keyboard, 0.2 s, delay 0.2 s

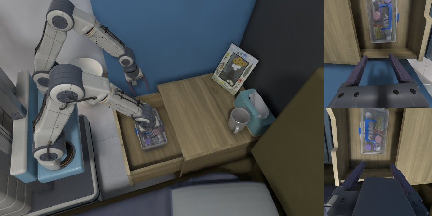R -16 931 515, 15 97 21, 94 -21 27, 77. L -91 933 767, 21 98 2, -93 21 -30, 65. Camera 1185, 2 82 57, 100 -2 0

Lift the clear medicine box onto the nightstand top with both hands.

R> f19 L> f19
